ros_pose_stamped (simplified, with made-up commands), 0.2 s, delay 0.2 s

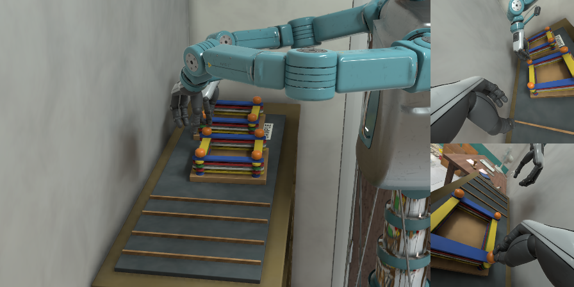R 556 -126 116, 0 0 -100, 37 93 0, 0, tips 14 41 125, 23 47 124, 7 50 125. L 563 158 220, -1 0 -100, -64 77 0, 36, tips 15 -21 124, 24 -72 126, 6 -72 125. Base. Camera 317 1619 834, 11 -91 -41, -99 -12 -1
right_pose: {position: {x: 0.5565, y: -0.1264, z: 0.1159}, orientation: {x: 0.188, y: 0.982, z: -0.002, w: 0.002}}
right_gripper: {position: 0.0000}
right_thumb: {thumb_x: 0.0139, thumb_y: 0.0405, thumb_z: 0.1248}
right_index: {index_x: 0.0231, index_y: 0.0468, index_z: 0.1245}
right_middle: {middle_x: 0.0067, middle_y: 0.0499, middle_z: 0.1251}
left_pose: {position: {x: 0.5633, y: 0.1585, z: 0.2201}, orientation: {x: 0.339, y: -0.941, z: 0.000, w: 0.005}}
left_gripper: {position: 0.0358}
left_thumb: {thumb_x: 0.0147, thumb_y: -0.0213, thumb_z: 0.1244}
left_index: {index_x: 0.0242, index_y: -0.0722, index_z: 0.1255}
left_middle: {middle_x: 0.0065, middle_y: -0.0719, middle_z: 0.1249}
base: {forward: 0.0000, left: 0.0000, turn_left: 0.000}

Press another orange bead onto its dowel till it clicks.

right_pose: {position: {x: 0.5571, y: -0.1114, z: 0.1156}, orientation: {x: 0.173, y: 0.985, z: -0.002, w: 0.001}}
right_thumb: {thumb_x: 0.0159, thumb_y: 0.0482, thumb_z: 0.1226}
right_index: {index_x: 0.0231, index_y: 0.0479, index_z: 0.1239}
right_middle: {middle_x: 0.0064, middle_y: 0.0479, middle_z: 0.1240}
left_pose: {position: {x: 0.5639, y: 0.1586, z: 0.2198}, orientation: {x: 0.340, y: -0.941, z: 0.000, w: 0.005}}
left_gripper: {position: 0.0359}
left_thumb: {thumb_x: 0.0149, thumb_y: -0.0211, thumb_z: 0.1244}
left_index: {index_x: 0.0241, index_y: -0.0723, index_z: 0.1255}
left_middle: {middle_x: 0.0065, middle_y: -0.0720, middle_z: 0.1249}
base: {forward: 0.0000, left: -0.0001, turn_left: 0.000}
